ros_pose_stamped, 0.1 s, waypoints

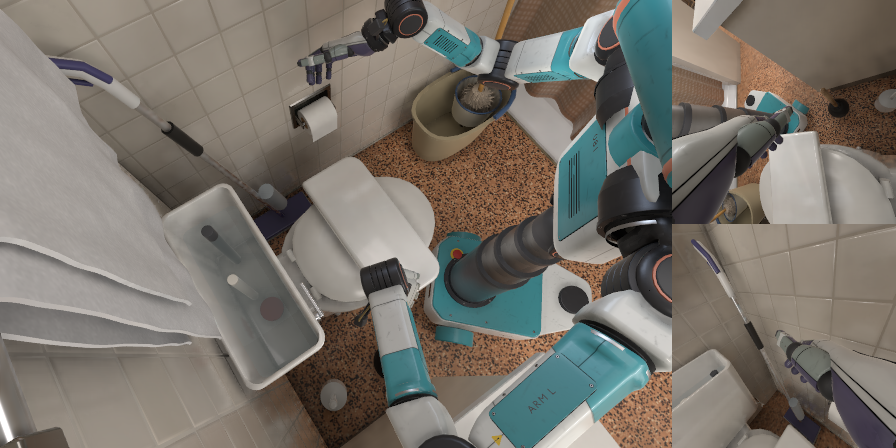R 556 -187 462, 19 70 -68, 92 -38 -13, 0, tips 65 96 79, 23 89 110, 5 93 116, -13 87 111, -33 77 96. L 350 177 269, 39 -29 -87, 90 -9 43, 0, tips 65 -96 80, 23 -89 109, 5 -93 116, -13 -87 111, -33 -77 96. Camera 426 351 1177, 6 -32 -95, -98 -20 0
right_pose: {position: {x: 0.5557, y: -0.1874, z: 0.4621}, orientation: {x: -0.777, y: -0.489, z: -0.292, w: 0.269}}
right_gripper: {position: 0.0000}
right_thumb: {thumb_x: 0.0646, thumb_y: 0.0958, thumb_z: 0.0792}
right_index: {index_x: 0.0233, index_y: 0.0890, index_z: 0.1096}
right_middle: {middle_x: 0.0045, middle_y: 0.0930, middle_z: 0.1158}
right_ring: {ring_x: -0.0135, ring_y: 0.0869, ring_z: 0.1108}
right_little: {little_x: -0.0331, little_y: 0.0767, little_z: 0.0958}
left_pose: {position: {x: 0.3497, y: 0.1772, z: 0.2686}, orientation: {x: 0.738, y: 0.627, z: 0.054, w: 0.245}}
left_gripper: {position: 0.0000}
left_thumb: {thumb_x: 0.0648, thumb_y: -0.0957, thumb_z: 0.0799}
left_index: {index_x: 0.0230, index_y: -0.0891, index_z: 0.1094}
left_middle: {middle_x: 0.0045, middle_y: -0.0925, middle_z: 0.1160}
left_ring: {ring_x: -0.0134, ring_y: -0.0874, ring_z: 0.1110}
left_little: {little_x: -0.0331, little_y: -0.0770, little_z: 0.0962}

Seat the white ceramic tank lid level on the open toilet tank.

right_pose: {position: {x: 0.5549, y: -0.1889, z: 0.4327}, orientation: {x: -0.779, y: -0.487, z: -0.279, w: 0.280}}
right_index: {index_x: 0.0232, index_y: 0.0891, index_z: 0.1095}
right_middle: {middle_x: 0.0045, middle_y: 0.0927, middle_z: 0.1165}
right_ring: {ring_x: -0.0134, ring_y: 0.0876, ring_z: 0.1107}
right_little: {little_x: -0.0332, little_y: 0.0770, little_z: 0.0967}
left_pose: {position: {x: 0.3450, y: 0.1726, z: 0.2537}, orientation: {x: 0.759, y: 0.604, z: 0.070, w: 0.233}}
left_index: {index_x: 0.0232, index_y: -0.0899, index_z: 0.1103}
left_middle: {middle_x: 0.0045, middle_y: -0.0924, middle_z: 0.1160}
left_ring: {ring_x: -0.0134, ring_y: -0.0873, ring_z: 0.1109}
left_little: {little_x: -0.0331, little_y: -0.0769, little_z: 0.0962}
